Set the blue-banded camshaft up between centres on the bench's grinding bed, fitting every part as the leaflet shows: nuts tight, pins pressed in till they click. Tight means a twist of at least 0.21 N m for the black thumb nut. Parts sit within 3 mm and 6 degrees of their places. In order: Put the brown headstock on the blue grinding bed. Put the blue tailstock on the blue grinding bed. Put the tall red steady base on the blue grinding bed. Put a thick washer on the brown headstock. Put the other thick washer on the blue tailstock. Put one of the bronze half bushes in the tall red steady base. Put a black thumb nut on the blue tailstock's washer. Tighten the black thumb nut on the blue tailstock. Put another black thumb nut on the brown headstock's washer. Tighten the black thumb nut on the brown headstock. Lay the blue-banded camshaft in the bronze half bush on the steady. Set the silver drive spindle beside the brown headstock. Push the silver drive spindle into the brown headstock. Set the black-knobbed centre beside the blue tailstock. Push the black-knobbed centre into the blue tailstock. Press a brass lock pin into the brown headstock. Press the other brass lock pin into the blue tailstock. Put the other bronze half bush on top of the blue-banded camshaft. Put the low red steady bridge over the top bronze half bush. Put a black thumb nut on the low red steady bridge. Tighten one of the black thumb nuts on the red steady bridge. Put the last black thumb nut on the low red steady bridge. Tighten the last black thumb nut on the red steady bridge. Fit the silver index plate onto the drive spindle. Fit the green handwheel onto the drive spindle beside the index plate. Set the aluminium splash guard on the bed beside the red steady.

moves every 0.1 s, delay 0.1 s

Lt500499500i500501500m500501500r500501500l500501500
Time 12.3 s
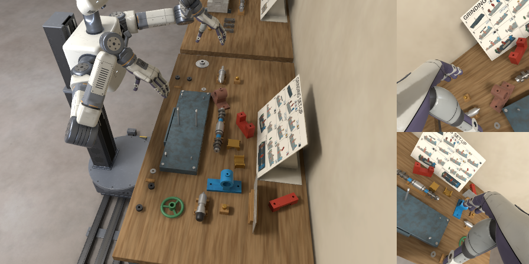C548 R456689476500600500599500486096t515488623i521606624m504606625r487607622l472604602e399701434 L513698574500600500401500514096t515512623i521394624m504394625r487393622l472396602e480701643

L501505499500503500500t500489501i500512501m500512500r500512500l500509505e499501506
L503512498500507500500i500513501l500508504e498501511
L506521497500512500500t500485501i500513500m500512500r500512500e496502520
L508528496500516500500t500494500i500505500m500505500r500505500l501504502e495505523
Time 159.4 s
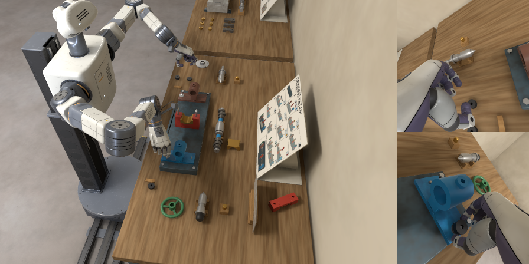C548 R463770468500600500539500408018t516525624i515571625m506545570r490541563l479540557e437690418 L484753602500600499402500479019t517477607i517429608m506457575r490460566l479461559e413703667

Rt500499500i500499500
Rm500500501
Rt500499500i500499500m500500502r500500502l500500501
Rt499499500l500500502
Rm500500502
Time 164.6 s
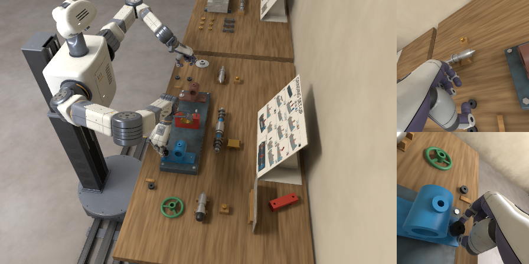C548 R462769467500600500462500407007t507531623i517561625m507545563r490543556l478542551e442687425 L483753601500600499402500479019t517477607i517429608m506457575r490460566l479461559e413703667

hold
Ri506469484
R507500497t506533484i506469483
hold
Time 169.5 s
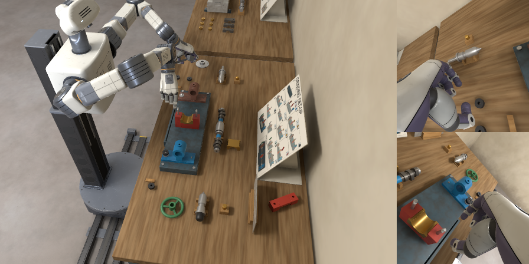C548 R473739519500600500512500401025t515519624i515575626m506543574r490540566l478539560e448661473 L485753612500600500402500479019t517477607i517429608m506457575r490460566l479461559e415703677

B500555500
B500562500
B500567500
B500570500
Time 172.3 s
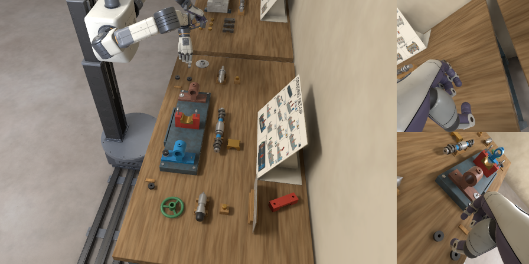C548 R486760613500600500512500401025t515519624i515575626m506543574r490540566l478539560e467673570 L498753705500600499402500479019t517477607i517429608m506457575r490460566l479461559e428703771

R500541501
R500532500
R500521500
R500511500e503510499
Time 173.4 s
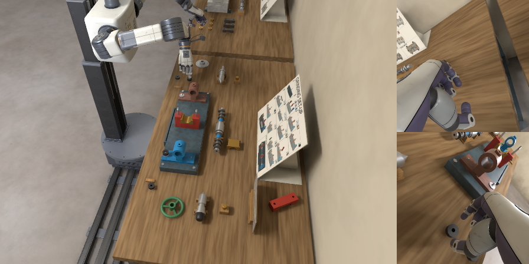C548 R486774613500600500512500401025t515519624i515575626m506543574r490540566l478539560e471683572 L498753705500600499402500479019t517477607i517429608m506457575r490460566l479461559e428703771

hold
hold
R500508500
R500516499
R500520499e505520499
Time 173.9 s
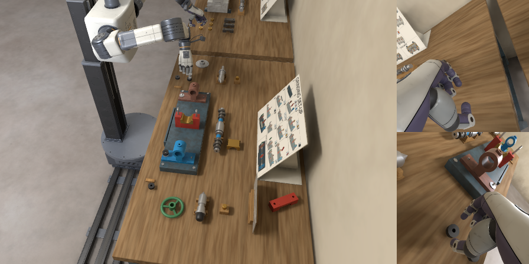C548 R486777613500600500512500401025t515519624i515575626m506543574r490540566l478539560e471684572 L498753705500600499402500479019t517477607i517429608m506457575r490460566l479461559e428703771

R500517500e505523495
R500510500e504519495
R500504500
hold
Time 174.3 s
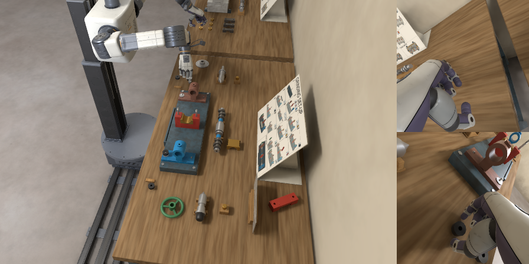C548 R486782613500600500512500401025t515519624i515575626m506543574r490540566l478539560e473691570 L499753705500600499402500479019t517477607i517429608m506457575r490460566l479461559e428703771

hold
hold
Rt500506500i500494500
hold
Ri500494500
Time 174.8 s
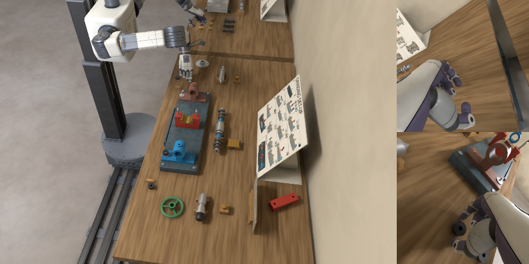C548 R486782613500600500512500401021t515522624i515573626m506543574r490540566l478539560e473691571 L498753705500600499402500479019t517477607i517429608m506457575r490460566l479461559e428703771

Rt500504500i500493500
Rt500504500i500493500
Rt500504500i500493500
Rt500502500i500497500
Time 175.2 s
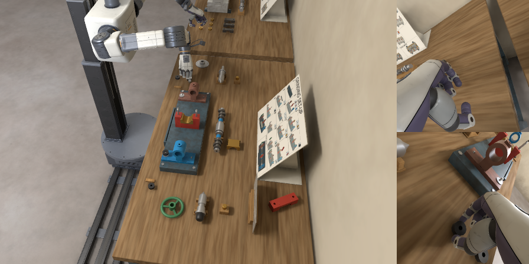C548 R486782613500600500512500401013t515526625i515565626m506543574r490540566l478539560e473691571 L498753705500600499402500479019t517477607i517429608m506457575r490460566l479461559e428703771

Rt500505499i501493498l501500499
Rt501511497i502488496m500500497r500500497l500500497
Rt501515496i502485495l501500497
Rm500500497r500500497
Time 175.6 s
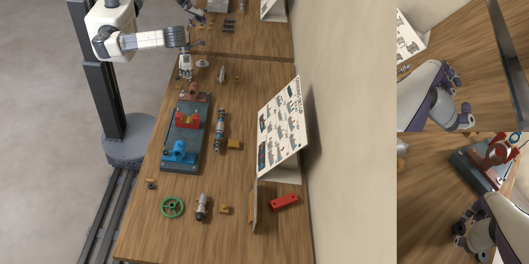C548 R486782613500600500512500401011t515527625i515563626m506543573r490540564l479540558e473691571 L498753705500600499402500479019t517477607i517429608m506457575r490460566l479461559e428703771

Rt501516496i502485496m500500497r500500497l501501498
Rm500500497l500500498
Rm500500497r500500497l500500498
Rt502516496m500500497r500500497l500500498
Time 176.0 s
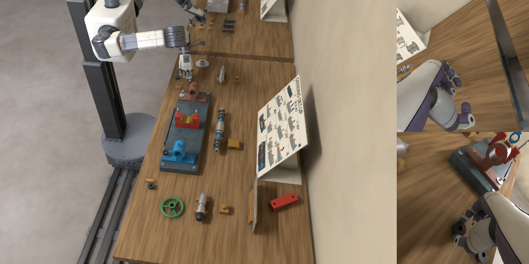C548 R486782613500600500512500401011t515527625i515563626m506544569r490540561l479540555e473691571 L498753705500600499402500479019t517477607i517429608m506457575r490460566l479461559e428703771

R500498500
R500488499500499500500m500500497r500501497l500501498
R500476497
R498465489500498500500i503485495m500500497l500501498
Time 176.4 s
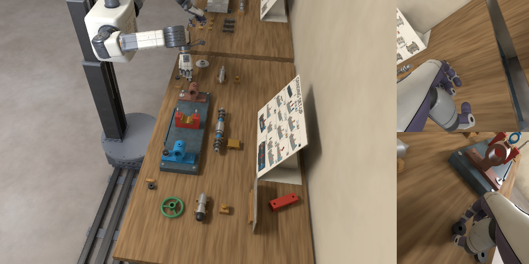C548 R486779613500600500512500401011t515527625i515563626m506544566r490540558l478541553e472688569 L499753705500600499402500479019t517477607i517429608m506457575r490460566l479461559e428703771

R496461478500496500500
R493466463500494500500m500501498r500501499l500501499
R491475452500492500500
R490483445500491500500
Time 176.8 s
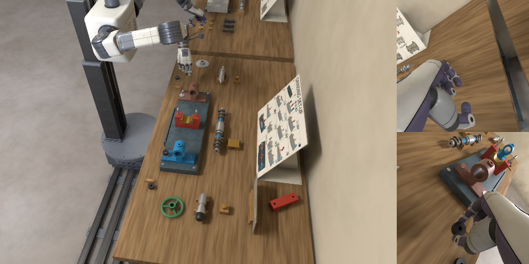C548 R484765603500600500518500402011t515527625i516563626m506544563r490541556l478542551e466678555 L498753705500600499402500479019t517477607i517429608m506457575r490460566l479461559e428703771

R490486444500490500500t502515496r499502499
R490487444500490500500e464483445
R490488445499490500500e461487447
R490495450499491500500e463496452
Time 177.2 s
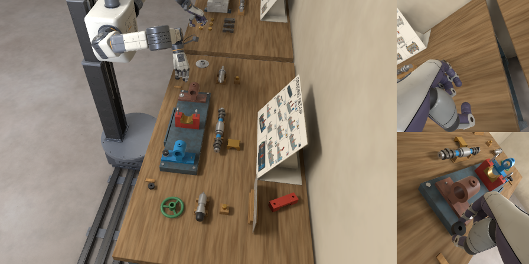C548 R480760581500600501531501405012t515527625i516563626m506545563r490543556l478542551e453672533 L498753705500600499402500479019t517477607i517429608m506457575r490460566l479461559e428703771

R491505456499493500500e468505458
R495515472500496500500e483509476
R499518488
R500513498t503516496i501486495
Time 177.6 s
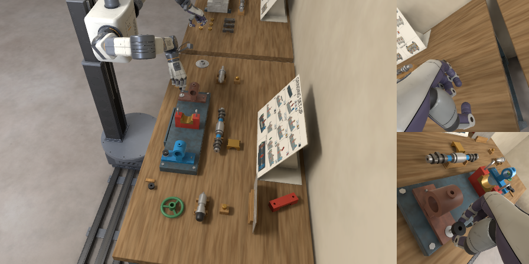C548 R478762566500600501539501408012t515527625i516563626m506545563r490543556l478542551e445674521 L498753705500600499402500479019t517477607i517429608m506457575r490460566l479461559e428703771

R500506501499500500500
hold
hold
hold
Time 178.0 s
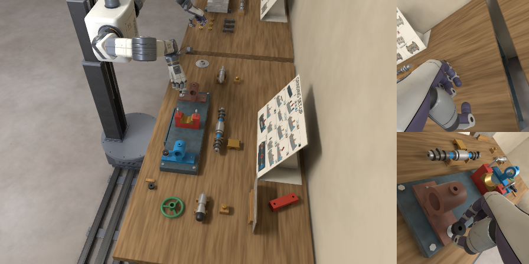C548 R477765566500600500539500408012t516527625i515563626m507545563r490543556l478542551e446675522 L498753705500600499402500479019t517477607i517429608m506457575r490460566l479461559e428703771

hold
R500502500
R500503500
R500504500
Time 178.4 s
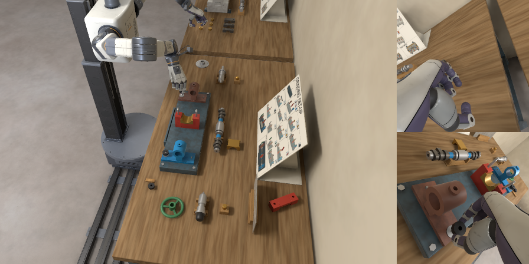C548 R477765566500600500539500408012t516527625i515563626m507545563r490543556l478542551e446676522 L498753705500600499402500479019t517477607i517429608m506457575r490460566l479461559e428703771

R500503500
R500504500
R500504500
R500505500
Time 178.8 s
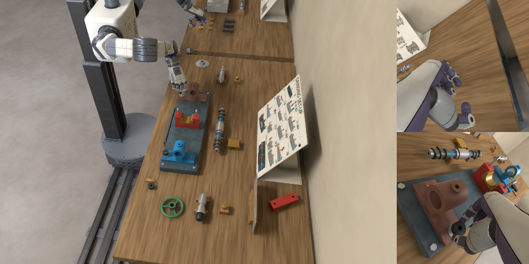C548 R477767566500600500539500408012t516527625i515563626m507545563r490543556l478542551e447676522 L498753705500600499402500479019t517477607i517429608m506457575r490460566l479461559e428703771

R500505500
R500505500
R500503500
R500501500
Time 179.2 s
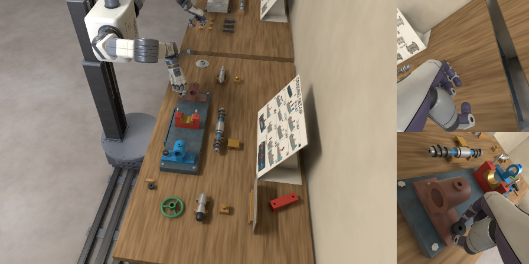C548 R477768566500600500539500408011t516527625i515563626m507545563r490543556l478542551e448677522 L498753705500600499402500479019t517477607i517429608m506457575r490460566l479461559e428703771

R500501500
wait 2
Rt500508498i501493498m500500501r500500501l500500501
Rt500496500i500504500m500500502r500499502
Rt499495500i502505500m500500503r500499502l500499502
Rt494497500i507503500m500500503r500499502l501499502
Rt487502500i512498500r500500502l501499502
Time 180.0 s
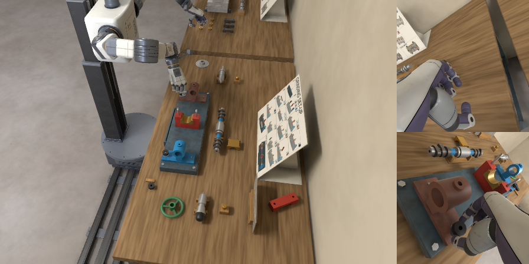C548 R477769566500600500539500408017t514523625i518567626m507545566r490542558l478541553e448678522 L498753705500600499402500479019t517477607i517429608m506457575r490460566l479461559e428703771

Rt485506500i514494500m500500502r500500502
Rt489508500i509492500l500500501
Rt499510500i501491499m500500502r500500501l500500501
Rt508513499i494487497r500500501
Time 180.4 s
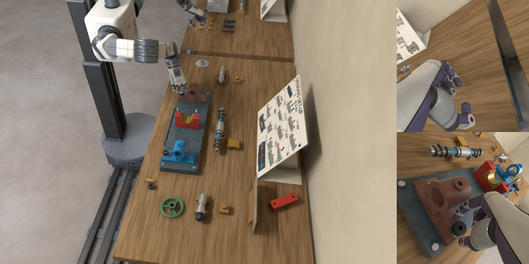C548 R477769566500600500539500408006t500531625i531559626m507545568r490542560l478541555e448678522 L498753705500600499402500479019t517477607i517429608m506457575r490460566l479461559e428703771

Rt512515498i492485495
Rt513509499i493488496l501500501
hold
Rt513509498r500500501
